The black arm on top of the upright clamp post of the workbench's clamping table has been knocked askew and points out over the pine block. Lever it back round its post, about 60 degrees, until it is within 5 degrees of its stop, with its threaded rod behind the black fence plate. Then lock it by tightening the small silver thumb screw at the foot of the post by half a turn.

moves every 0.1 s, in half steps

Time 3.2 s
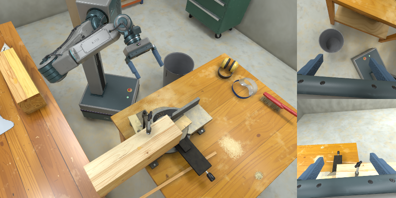C554 R506661404551551431420499440110e400671415 L545711650522591466434489426110e462656726

R496498501 L498498501
R496494501e500496500 L498494501
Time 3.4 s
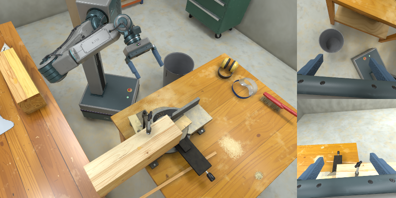C554 R506661404551551431420498440110e400671415 L545711650522592466434489426110e462656726

R498486501e500488500 L498486501e500488500
R498474501e500474500 L496476501e500480500
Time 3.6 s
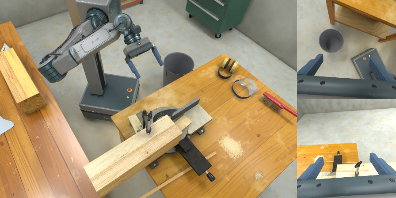C554 R506660404551551431420498440110e400671415 L545710650522592466434489426110e462655726

R498462501e500462500 L496462501e500466500
R496450501e497446503 L496450501e499450498
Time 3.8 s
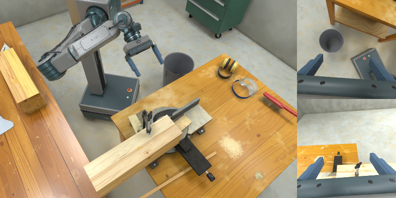C554 R506657404551551431420498440110e400668415 L545707650522592466434489426110e462652726

R496438501e487418511 L498438501e498434494
R496434501e483408512 L498434501e498430494
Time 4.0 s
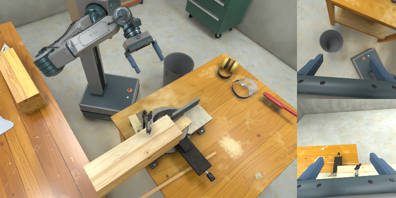C554 R506651404551551431420498440110e399662415 L545702650522592466434488426110e462647725

R498434501e487414511 L498434501e498432494
R498438501e495434504 L496440501e499440498
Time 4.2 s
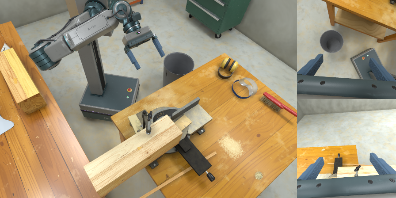C554 R506646404551551431420498440110e398653417 L544696650522591466434489426110e462641725

R498440501e497436503 L498440501e499440498
R498444501e500448500 L498446501e500446500
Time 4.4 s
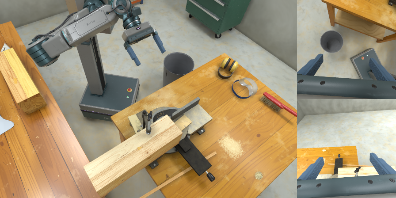C554 R506641404551551431420498440110e398648417 L544691650522592466434489426110e462636725

R498446501e500448500 L498444501e500446500
R496444501e500448500 L498446501e500448500
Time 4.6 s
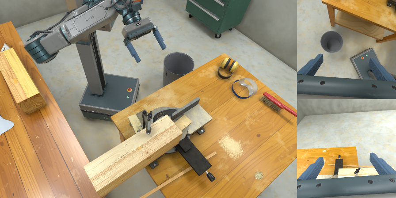C554 R506636404551551431420498440110e398644417 L545687650522592466434489426110e462632725

R496444501e498444501 L498444501e500444500
R496442501e499442503 L498444501e499444498
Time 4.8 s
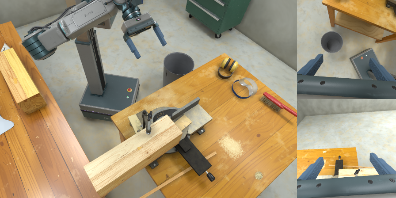C554 R506632404551551431420498440110e398639417 L545682650522591466434489426110e462627725

R498444501e500446500 L496444501e500446500
R498444501e500444500 L496444501e500444500
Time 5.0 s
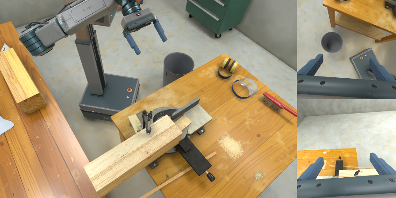C554 R506627404551551431420498440110e398634417 L544677650522591466434489426110e462622725

R498446501e503454497 L498446501e500448500
R496446501e502450499 L498446501e502446499
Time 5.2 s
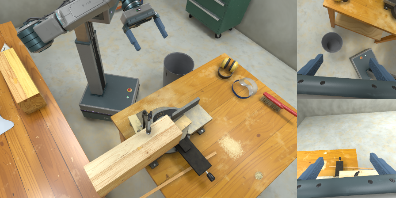C554 R506622404551551431420498440110e398629417 L545673650522591466434489426110e462618725

R496446501e502450499 L498446501e500446500
R496444501e500446500 L498444501e500446500
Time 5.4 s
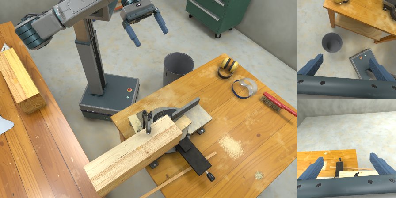C554 R506618404551551431420498440110e398625417 L545668650522592466434489426110e462613725

R496448501e506462494 L496448501e503452501
R498458501e520488484 L496458501e504462505
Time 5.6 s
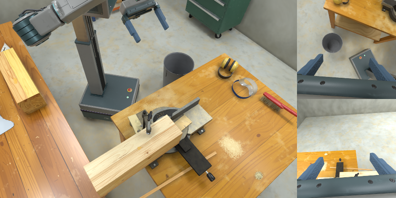C554 R506613404551551431420498440110e398621417 L544664650522591466434488426110e462609725

R498472501e517498488 L496472501e504476505
Re510500492
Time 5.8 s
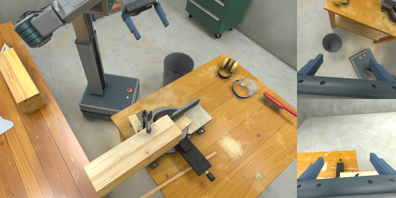C554 R506611404551551431420499440110e400622415 L544662650522591466434489426110e462606726

hold
hold
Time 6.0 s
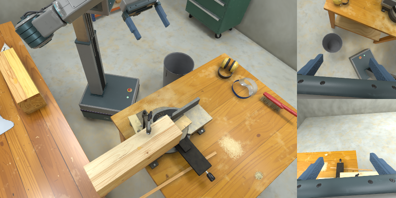C554 R506611404551551431420498440110e401622415 L545662650522592466434489426110e463606726

hold
hold
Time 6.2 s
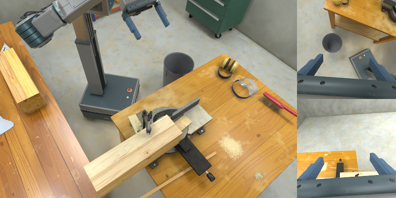C554 R506611404551551431420498440110e401622415 L545662650522592466434489426110e462606726

R498500501
R506514498502502499500 L498496501
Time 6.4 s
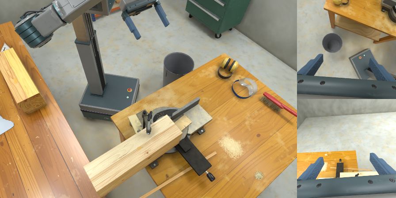C554 R506611404551551431420498440110e401621415 L544662650522591466434489426110e462606726

R517540494503504501500
R531572491505506502500
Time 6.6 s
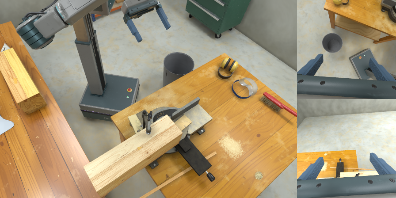C554 R508615404550552431419499441110e402623414 L544661650522592466434489426110e462606726

R541606490508508504500
R545638490510510505500
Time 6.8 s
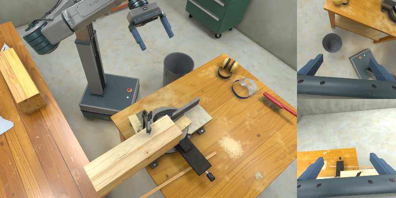C554 R512625403548554431418499443110e406627413 L544661650522592466434489426110e462605726

R543666495515514505500
R534688501515518505500
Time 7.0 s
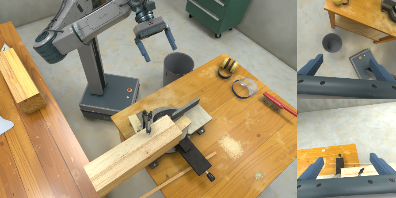C554 R516640402544558431416500446110e411636411 L545661650522592466434489426110e462605726

R519702506515520505500
R503708514515522505500
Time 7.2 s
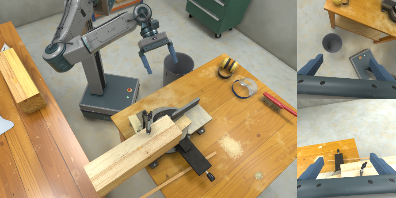C554 R518658402539561431413501451110e415648411 L545661649522592466434489426110e462606726

R485704518514522503500
R470692523514522503500
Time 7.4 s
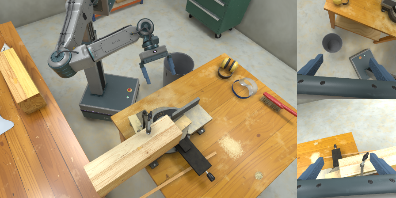C554 R517676404534565431409502458110e416658412 L545661650522592466434489426110e462606726

R460670525512522504500
R456642526510520503500
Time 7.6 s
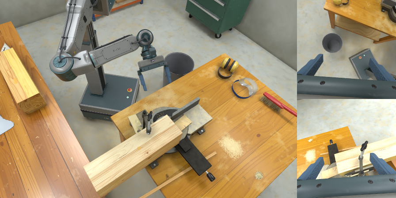C554 R514690406528567432407502464110e414666414 L545661650522592466434489426110e462606726

R459610523508518504500
R470576517505512502500
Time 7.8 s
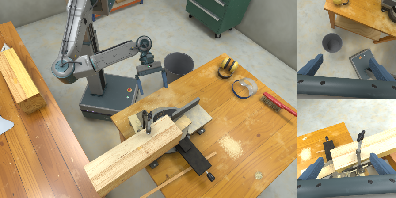C554 R511700408524569432405502468110e413674416 L545661650522592466434489426110e462606726

R481542511
hold
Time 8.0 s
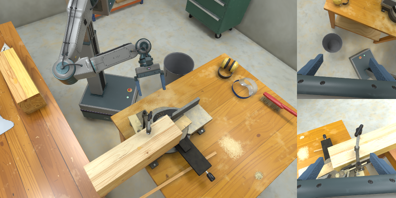C554 R510704409523570432405502470110e412678418 L545661650522592466434489426110e462606726

hold
hold
hold
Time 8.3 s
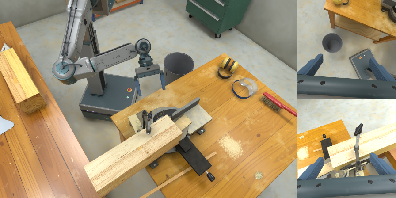C554 R509704409523570432405502470110e412678418 L545661650522592466434489426110e462606726

hold
hold
R496496499
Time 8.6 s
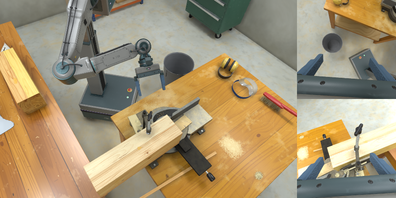C554 R509704409523570432405502470110e412678418 L545661650522592466434489426110e462606726

R496494499
hold
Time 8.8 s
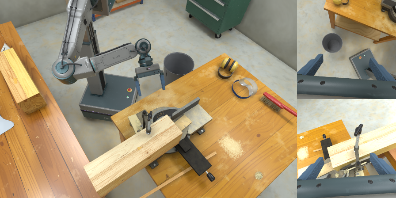C554 R509703409523570432405502470110e412677418 L545661650522592466434489426110e462606726

hold
hold
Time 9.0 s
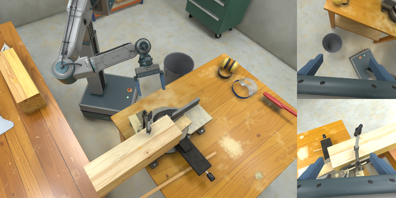C554 R509703409523570432405502470110e412677417 L545661650522592466434489426110e462606726

R483528483496504501487
R469560467495506504470
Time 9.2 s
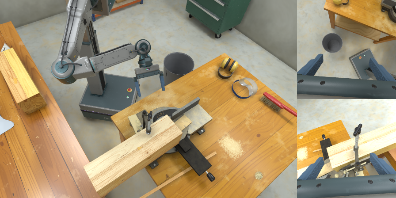C554 R508706408522569431404501471110e411677417 L545661650522592466434488426110e462606726

R461588457495508504500
R462596458499506503460
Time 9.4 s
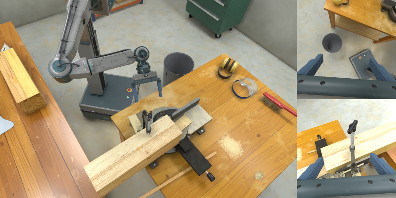C554 R505714404519568430404500473099e408675417 L545661650522592466434488426110e462606726

R471600460501504502500
R480600462504502501500
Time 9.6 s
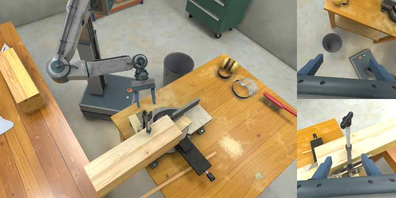C554 R503723400518569430403499474070e405676418 L544661650522591466434489426110e462606726

R492594467506502500500
R499580473
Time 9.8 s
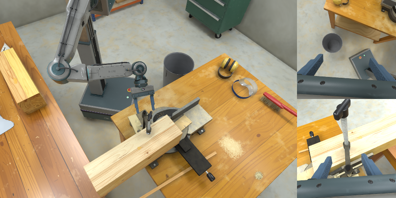C554 R502731397518570431403500475070e403682421 L544661650522592466434489426110e462605726

R500552483
R499524492
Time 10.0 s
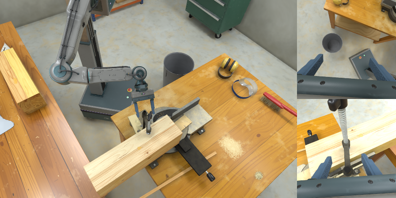C554 R502736396518570431403500475070e403688424 L545661650522592466434489426110e462605726

hold
R498498501500500500500
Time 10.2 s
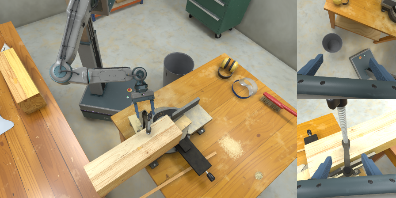C554 R502736395518570431403500475070e403689425 L545661650522592466434489426110e462605726

hold
hold
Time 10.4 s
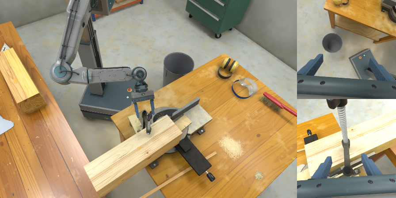C554 R502736395518571431403500475070e403689425 L545661650522592466434489426110e462605726

R504514482504500501472
R507530466
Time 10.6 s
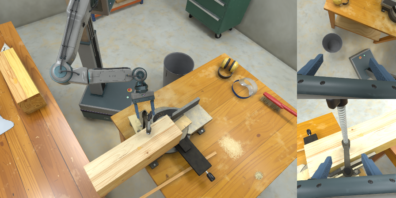C554 R503737394517571432403500475070e403689425 L545661650522591466434489426110e462605726

R509538459507500502500
R509538465
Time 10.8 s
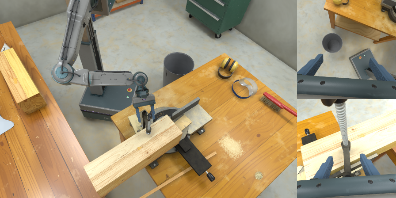C554 R504741390517573433403500475053e404692426 L545661650522592466434489426110e462605726

R507530472504500501500
R505524477504500501500
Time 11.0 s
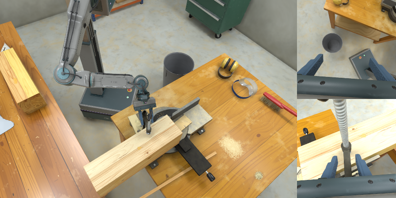C554 R505744388517574434403500475042e405694427 L545661650522592466434489426110e462605726

R502514487
R500506494
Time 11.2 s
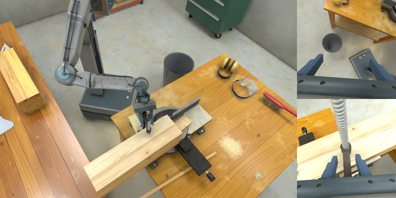C554 R505745386516574435403500475042e406695428 L545661650522592466434489426110e462606726

hold
R498498501500498500460
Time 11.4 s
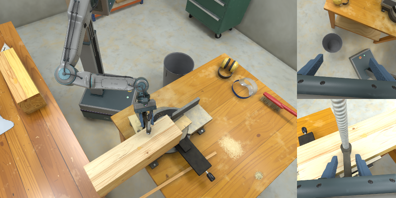C554 R505746386516574435403500475042e406696428 L545661650522592466434489426110e462606726

R498498501500500500460
R498498501500500500460
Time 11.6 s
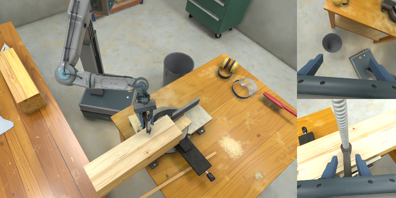C554 R505746386517574435403500475042e406695428 L545661650522592466434489426110e462606726

hold
hold
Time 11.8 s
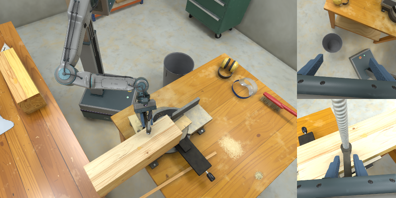C554 R505746386516574435403500475020e406696428 L545661650522592466434489426110e462606726

R498496501499500498468
R498496501
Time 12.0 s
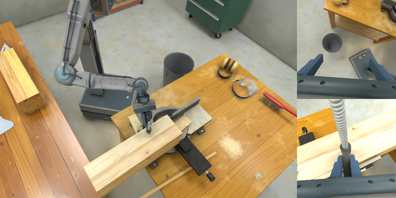C554 R505746386517574435403500475015e406695428 L544661650522592466434489426110e462605726

R498496501500500500500
R498496501500502500500
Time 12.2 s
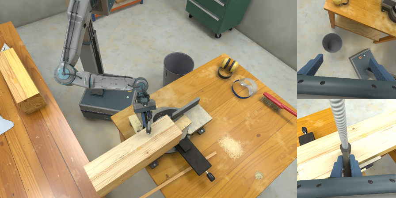C554 R505746386517574435403500475015e406695428 L545661650522592466434489426110e462605726

R491496499501514497500
R484496497502530493500
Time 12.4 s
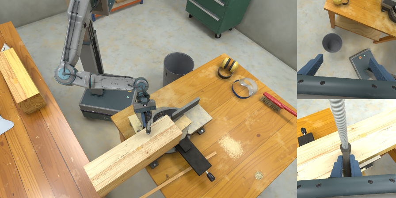C554 R504746386515574435402500479015e406695428 L545661650522592466434489426110e462606726

R478496497503542490500
R476496498504546488500
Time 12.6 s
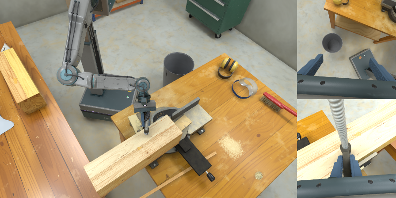C554 R502746386507575434400501491016e408698429 L545661650522592466434489426110e462605726

R475496501503546484500
R475496502502546482500
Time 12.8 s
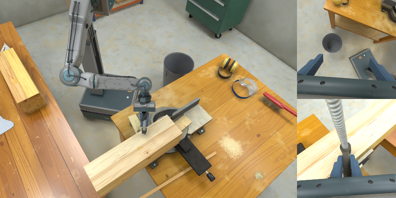C554 R500746386499575434400503505016e410700430 L545661650522592466434489426110e462605726

R476496504501544480500
R477498506500544481500
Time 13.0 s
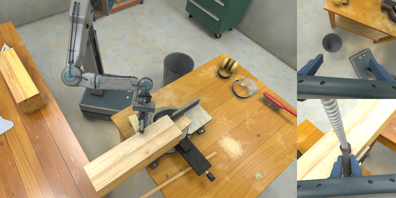C554 R498746386493575434402507518017e411702431 L545661649522592466434489426110e462605726

R477498508500544481500
R477498508498544482500
